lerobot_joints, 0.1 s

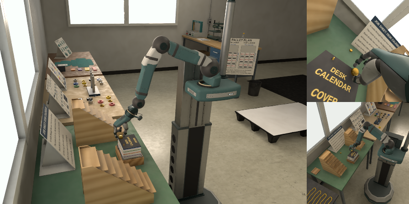R joints 95 59 106 -22 0, 31 -550 963, 0 0 -100, -8 -100 0, 14, tips 7 27 124, 25 66 126, 7 45 67. Torso joints 878. Base. Camera 1361 -820 1750, -87 31 -38, 33 94 2
{"j1.pos": 94.6, "j2.pos": 58.9, "j3.pos": 106.2, "j4.pos": -21.9, "j5.pos": 0.3, "grip.pos": 14, "thumb_x.pos": 6.7, "thumb_y.pos": 26.8, "thumb_z.pos": 123.8, "index_x.pos": 24.8, "index_y.pos": 65.9, "index_z.pos": 125.7, "middle_x.pos": 6.6, "middle_y.pos": 44.8, "middle_z.pos": 66.9, "t1.pos": 877.9, "forward.pos": 0.0, "left.pos": 0.0, "turn_left.pos": 0.0}

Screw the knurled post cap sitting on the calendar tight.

{"j1.pos": 94.6, "j2.pos": 58.9, "j3.pos": 106.2, "j4.pos": -21.9, "j5.pos": 0.3, "grip.pos": 3, "thumb_x.pos": 0.7, "thumb_y.pos": 34.8, "thumb_z.pos": 123.8, "index_x.pos": 29.8, "index_y.pos": 58.0, "index_z.pos": 125.7, "middle_x.pos": 6.6, "middle_y.pos": 44.8, "middle_z.pos": 68.9, "t1.pos": 877.9, "forward.pos": 0.0, "left.pos": 0.0, "turn_left.pos": 0.0}
